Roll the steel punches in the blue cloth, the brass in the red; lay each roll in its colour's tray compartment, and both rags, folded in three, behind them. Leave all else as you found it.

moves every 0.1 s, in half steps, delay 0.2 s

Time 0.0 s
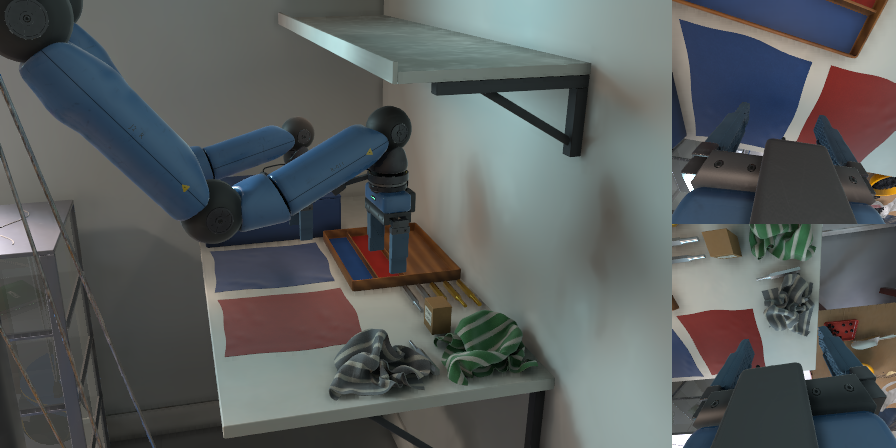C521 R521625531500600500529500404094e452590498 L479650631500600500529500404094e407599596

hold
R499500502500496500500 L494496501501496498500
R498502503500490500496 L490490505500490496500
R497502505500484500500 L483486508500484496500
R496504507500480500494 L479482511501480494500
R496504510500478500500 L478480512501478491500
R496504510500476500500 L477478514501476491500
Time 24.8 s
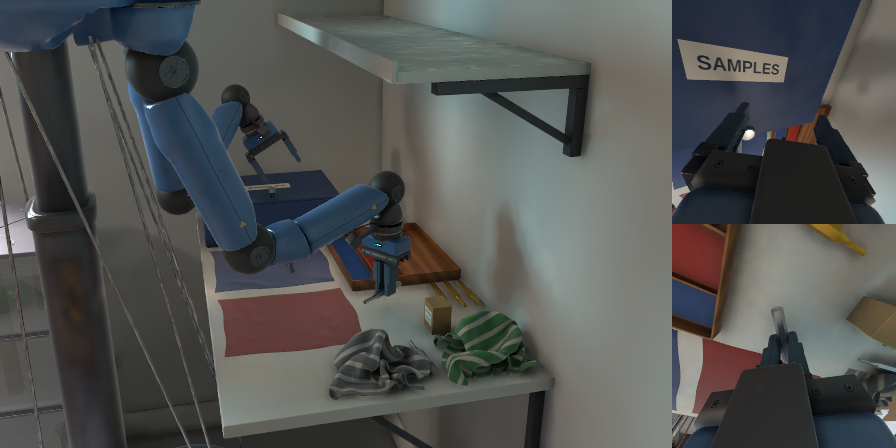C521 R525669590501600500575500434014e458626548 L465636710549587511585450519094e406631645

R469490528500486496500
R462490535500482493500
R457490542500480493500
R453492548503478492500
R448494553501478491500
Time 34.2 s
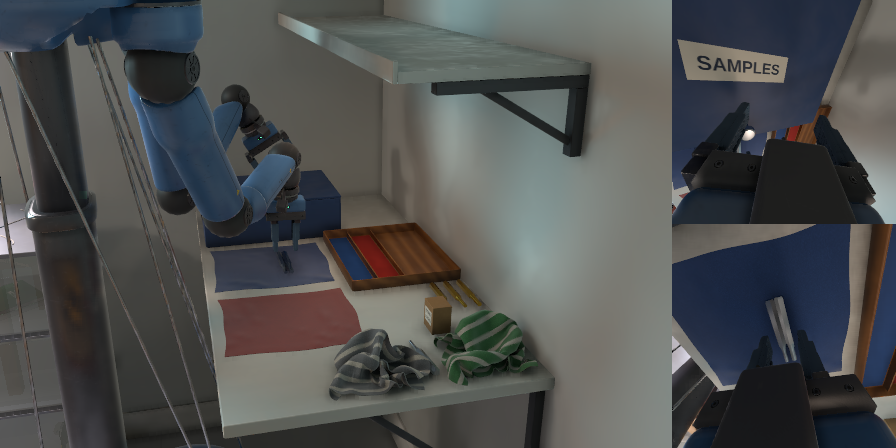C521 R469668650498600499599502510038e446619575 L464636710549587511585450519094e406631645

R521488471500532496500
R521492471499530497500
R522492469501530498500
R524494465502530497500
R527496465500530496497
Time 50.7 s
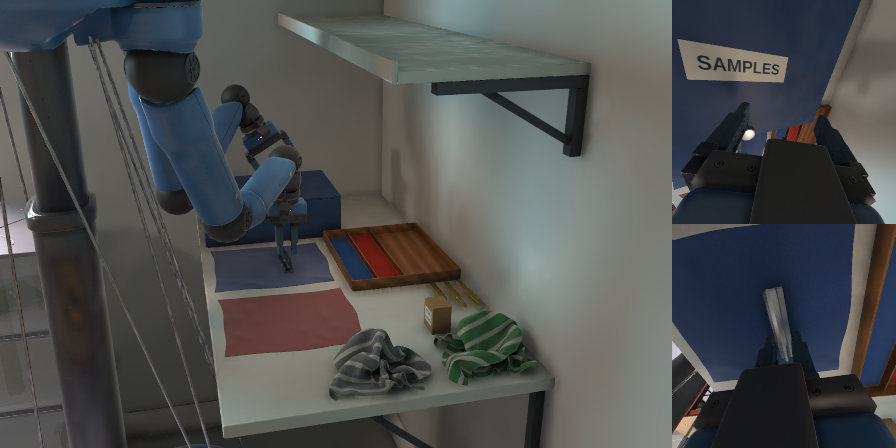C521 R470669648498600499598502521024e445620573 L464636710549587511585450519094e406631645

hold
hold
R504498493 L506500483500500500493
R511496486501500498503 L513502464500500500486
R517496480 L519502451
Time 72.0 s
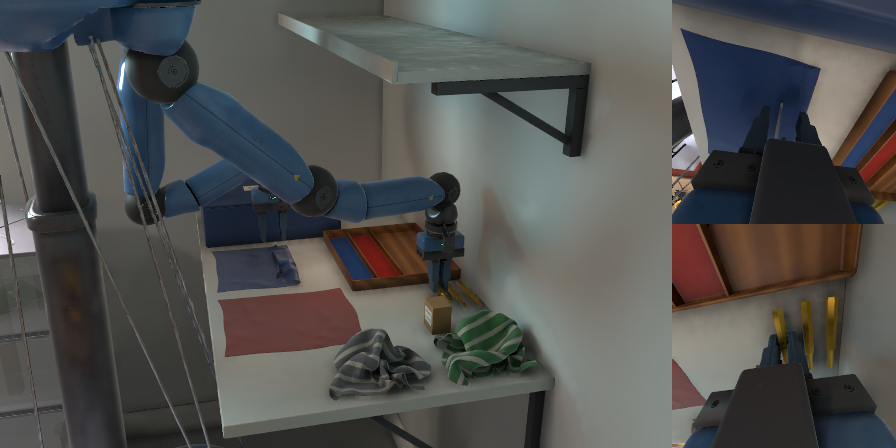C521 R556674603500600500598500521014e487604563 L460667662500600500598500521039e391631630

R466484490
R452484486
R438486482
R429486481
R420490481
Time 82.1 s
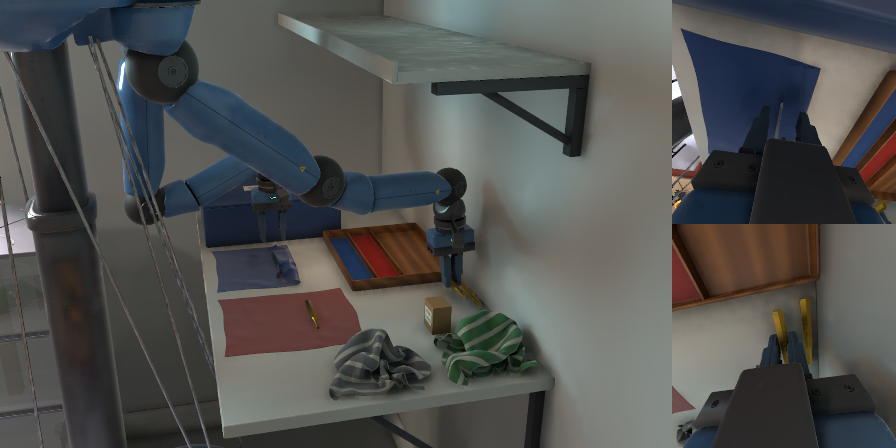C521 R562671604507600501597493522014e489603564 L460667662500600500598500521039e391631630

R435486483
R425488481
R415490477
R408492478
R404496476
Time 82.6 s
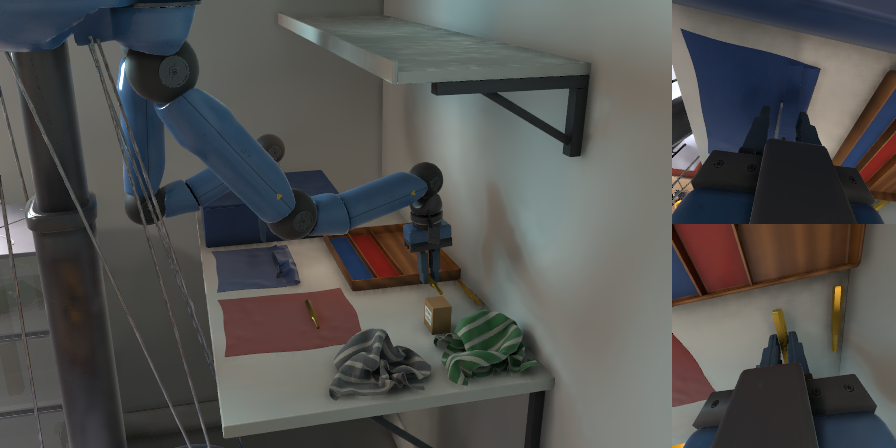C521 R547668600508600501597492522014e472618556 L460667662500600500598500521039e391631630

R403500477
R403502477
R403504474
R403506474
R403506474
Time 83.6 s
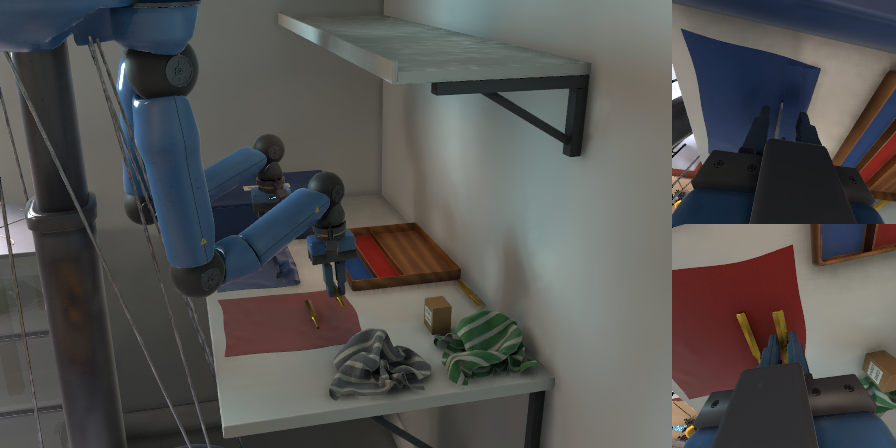C521 R492670585508600501597492522014e432632531 L460667662500600500598500521039e391631630

R449512487
R464512489
R478512493
R488512497
R494516499
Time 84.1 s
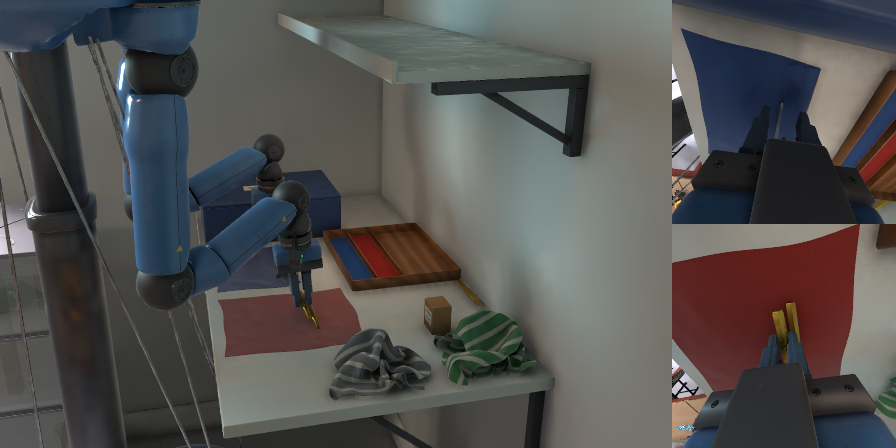C521 R480673582507600501597493522014e424631523 L460667662500600500598500521039e391631630

R497516501
R499516502
R500512500
R500508500
hold
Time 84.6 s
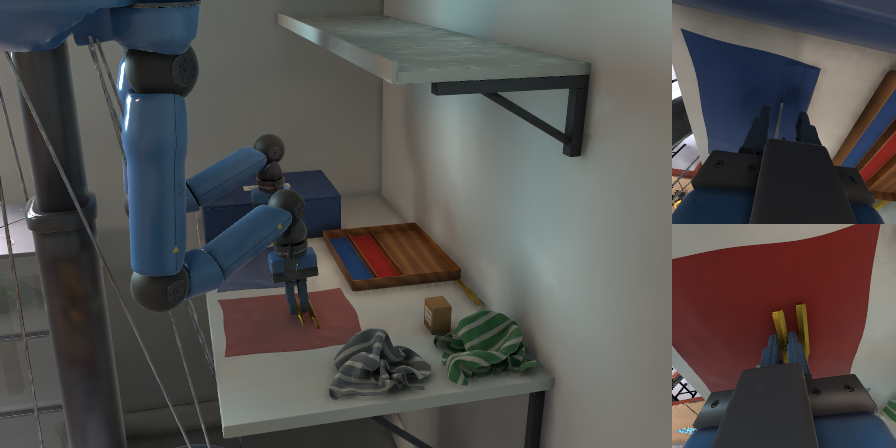C521 R479678582507600501597493522014e423631521 L460667662500600500598500521039e391631630

R500500500500500500510
R500500500500500500505
hold
hold
hold
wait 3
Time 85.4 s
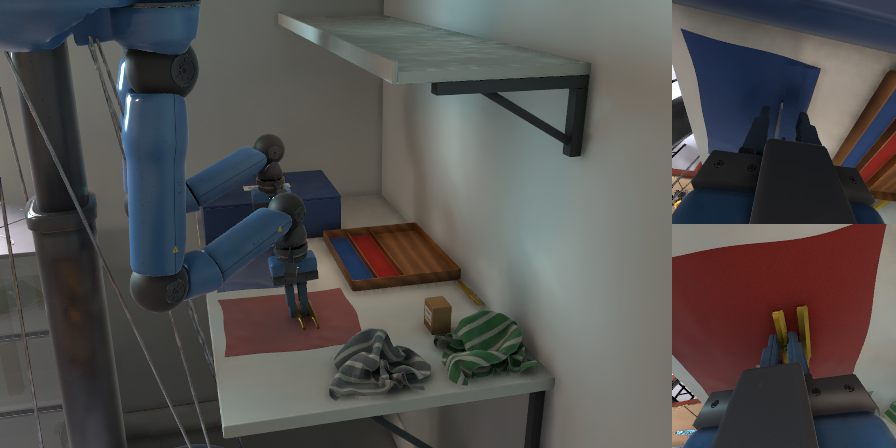C521 R479678582507600501597493522017e423631521 L460667662500600500598500521039e391631630

hold
hold
R500498500
R500490500
R501480498
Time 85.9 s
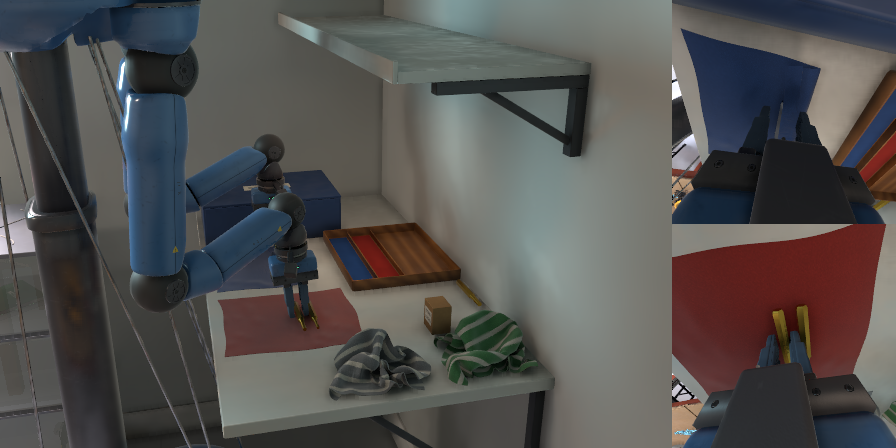C521 R479678582507600501597493522019e423631521 L460667662500600500598500521039e391631630

R503476499
R502478501
R500486500
R500494500
hold
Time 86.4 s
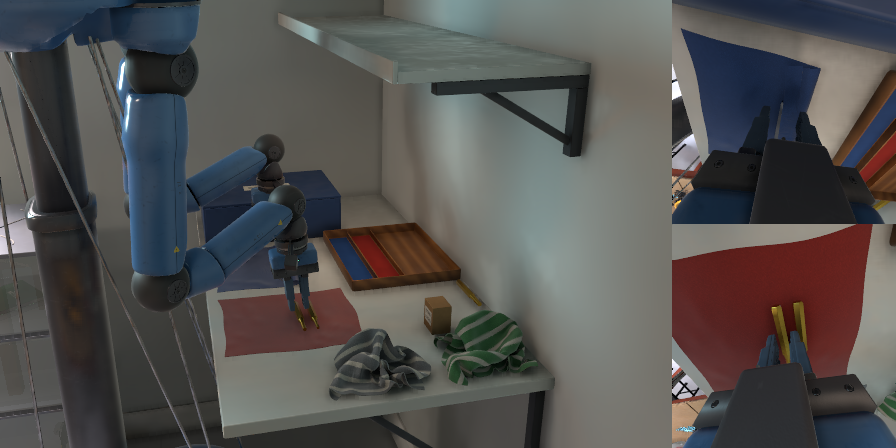C521 R479673582507600501597493522019e424631522 L460667662500600500598500521039e391631630

hold
R510492504501500498500
R520482506
R528480508500500496500
R533482511501500494500
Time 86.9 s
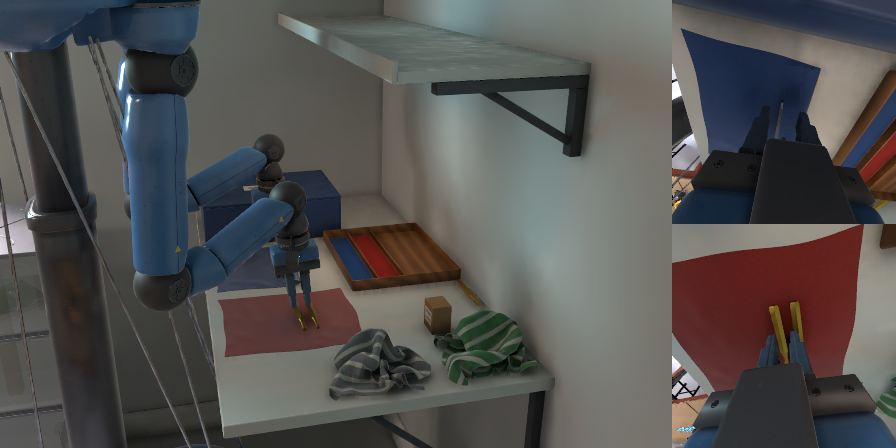C521 R481671582508600501597492522019e425631524 L460667662500600500598500521039e391631630

R542488512501500494500
R550492515500500496500
R559496516500500496500
R568496519501500494500
R579496521503500492500
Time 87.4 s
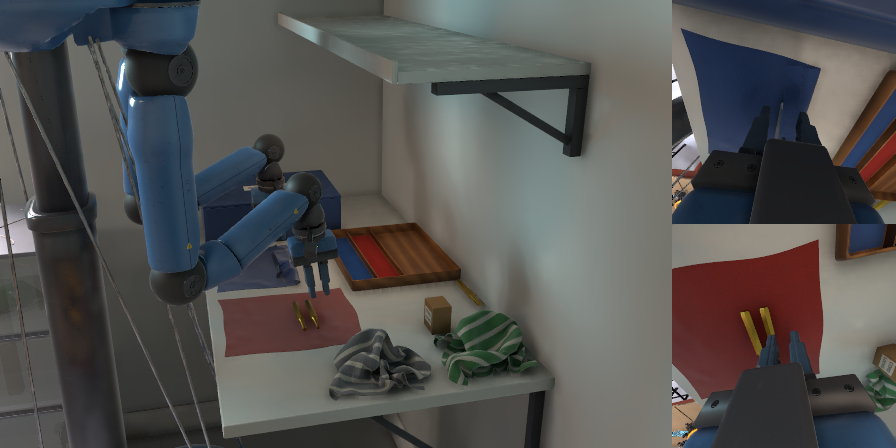C521 R496668587513599503597487521019e431632531 L460667662500600500598500521039e391631630

R585496523501500491500
R591498524501500491500
R595498526503500492500
R597498526503500492500
R600498525503500492500
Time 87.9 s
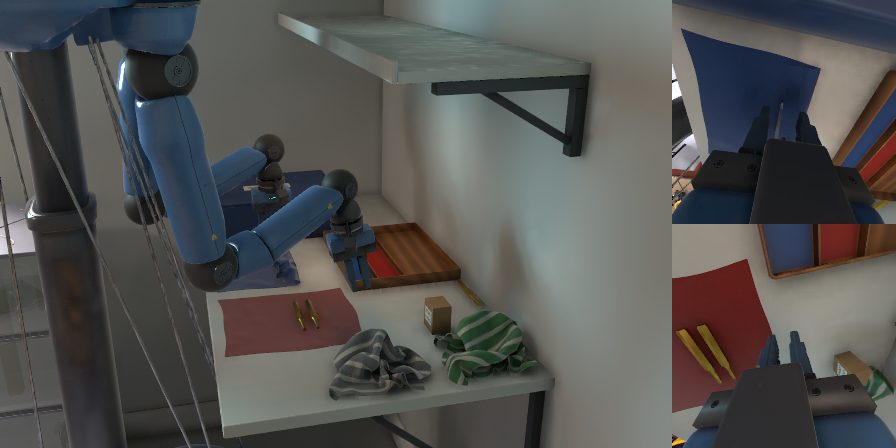C521 R518668593519598504596480521019e445630542 L460667662500600500598500521039e391631630

R599500527503500492500
R599502527501500491500
R597506526501500491500
R591508524501500494500
R585510523501500494500
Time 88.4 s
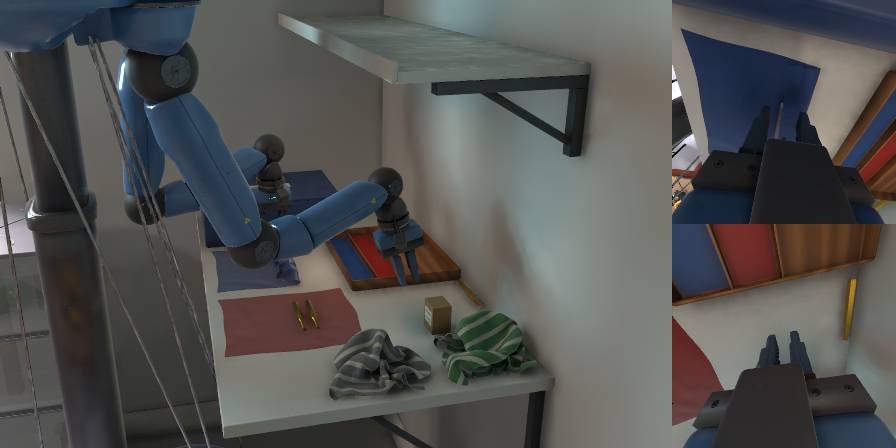C521 R545668600526596505594474521019e464623553 L460667662500600500598500521039e391631630

R581512522501500494500
R570514520501500494500
R560512517501500494500
R551510513
R539506510502500497500
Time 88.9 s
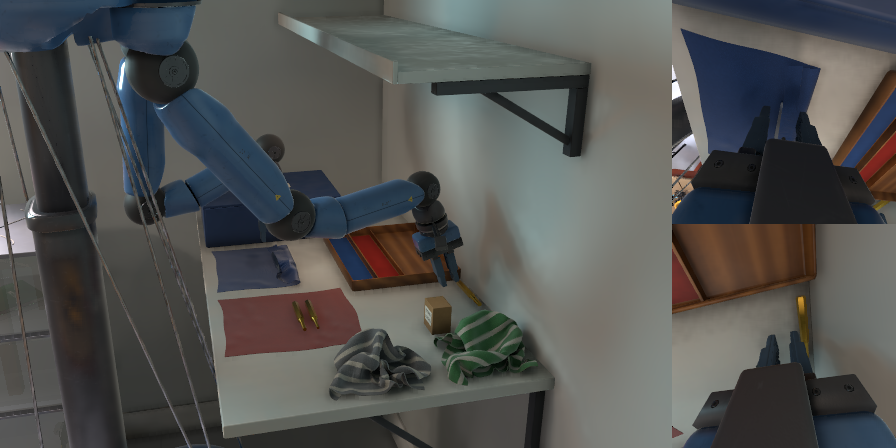C521 R567672605531595506593469521019e480612560 L460667662500600500598500521039e391631630

R519502507
hold
R500498500
hold
R500502500
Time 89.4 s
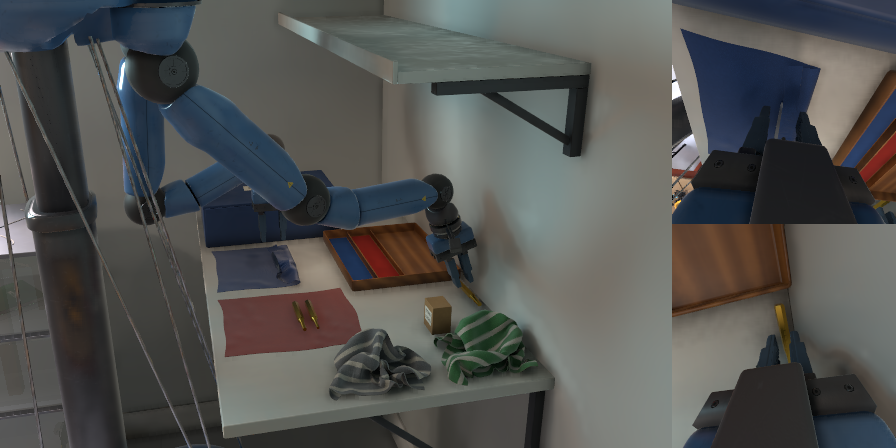C521 R571673606532595507592468520019e484607562 L460667662500600500598500521039e391631630

R502508501
R503512502
R504514500
R504514500
R504512500
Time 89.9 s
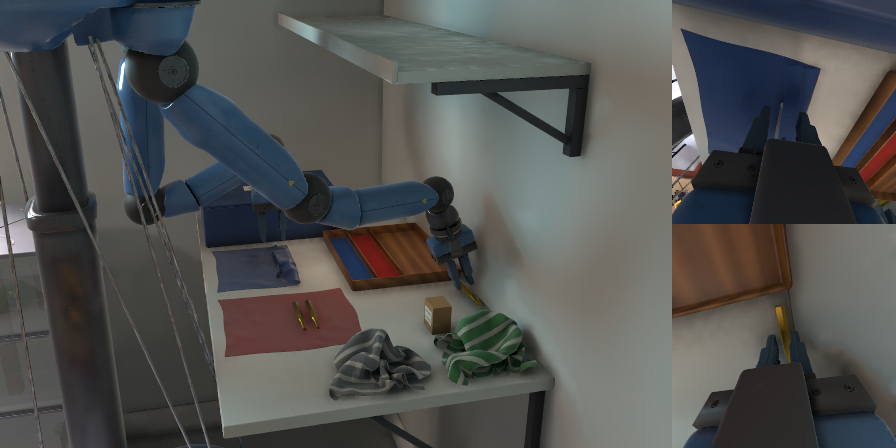C521 R572675607532595507592468520019e485606563 L460667662500600500598500521039e391631630

R504508500
R503506499
R502506501
R500504500
R500502500
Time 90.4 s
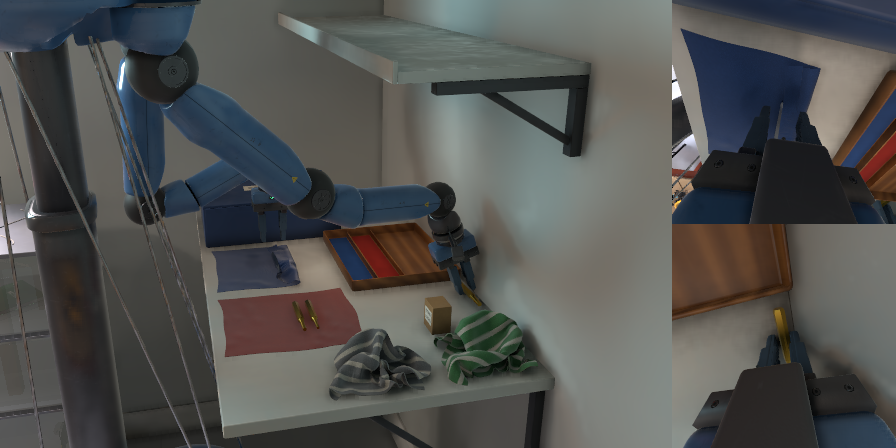C521 R573678607532595507592468520019e487604564 L460667662500600500598500521039e391631630

R500502500500500500495
hold
hold
hold
R500502500500500500494
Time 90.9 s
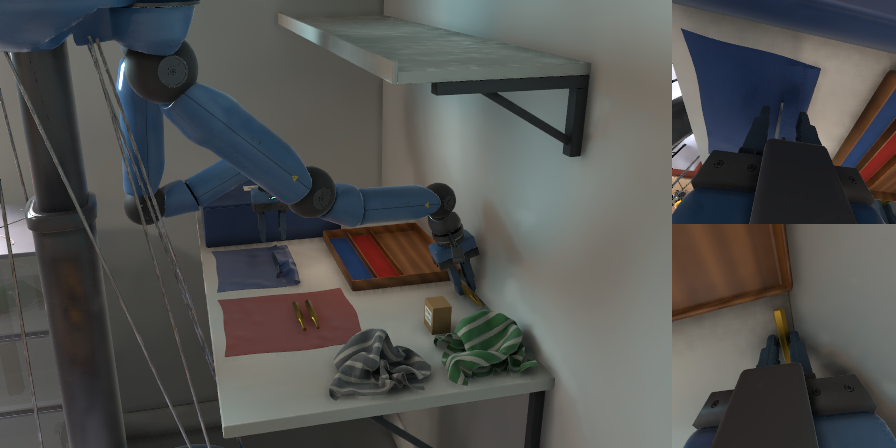C521 R573678607532595507592467520014e487604564 L460667662500600500598500521039e391631630

hold
R498502499
hold
hold
hold
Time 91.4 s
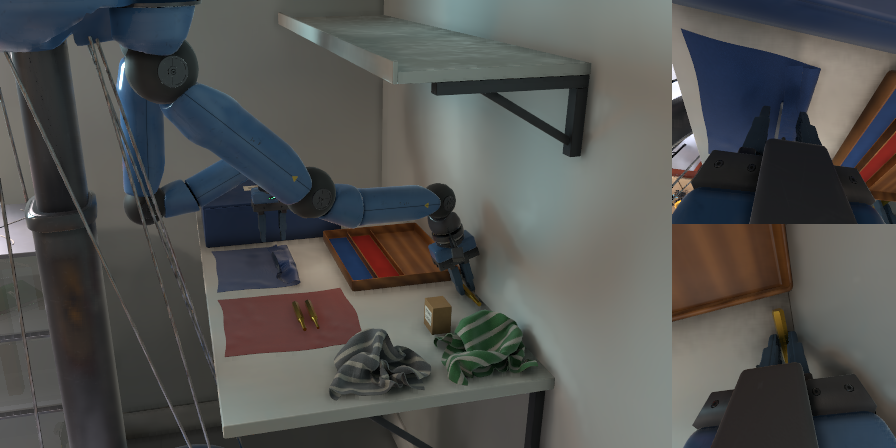C521 R573678607532594507592467520014e487605564 L460667662500600500598500521039e391631630

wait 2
R495500497
R490498496
R487496494
R484492495
R479492492
R470494491
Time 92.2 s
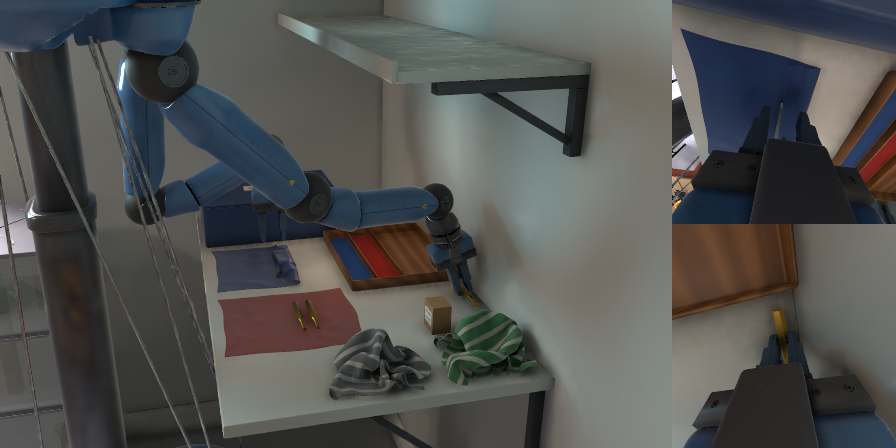C521 R570677606532595507592468520014e484608562 L460667662500600500598500521039e391631630

R461494487499500502500
R455494486498500503500
R450494485500500504500
R444496484499500506500
R438494482499500506500
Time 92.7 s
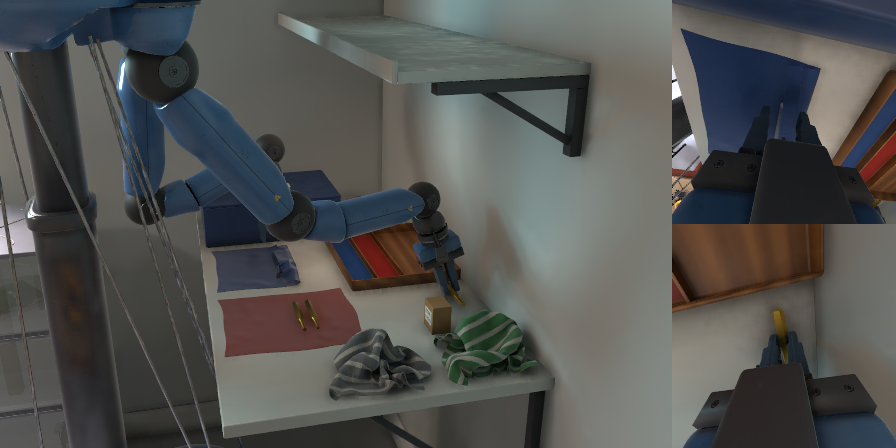C521 R560676602530595506593469521014e474617557 L460667662500600500598500521039e391631630

R433494482499500506500
R426492479499500506500
R417492478497500508500
R409492476497500508500
R407492475499500509500
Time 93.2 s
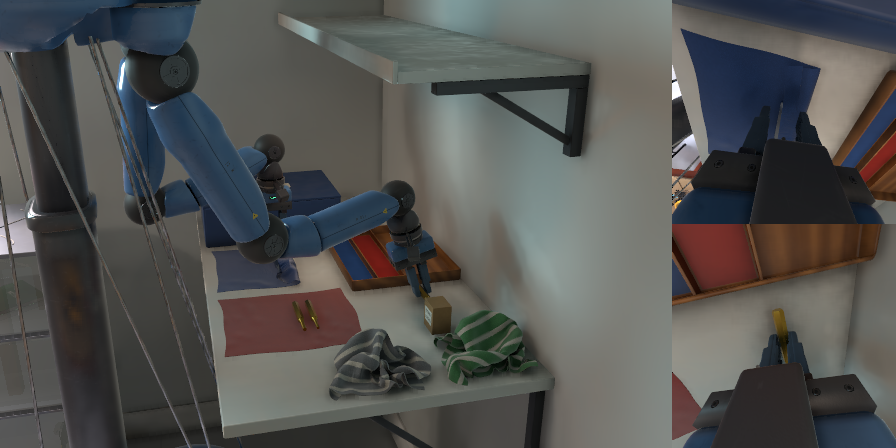C521 R540674597524597505595475521014e460625550 L460667662500600500598500521039e391631630

R404492476499500509500
R403492474497500508500
R403494474497500508500
R404494476498500511500
R410496479499500509500
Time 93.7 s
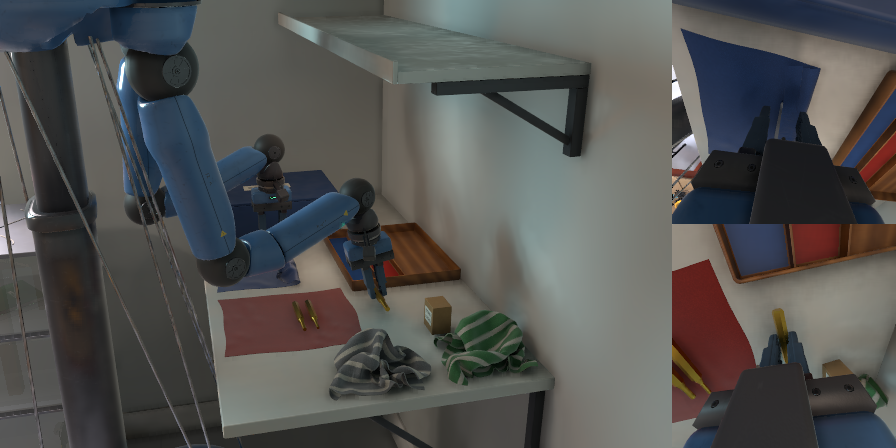C521 R514672590518598503596482521014e442631539 L460667662500600500598500521039e391631630

R411498480497500508500
R413500481497500508500
R413500481499500506500
R415502482499500506500
R419502482499500506500
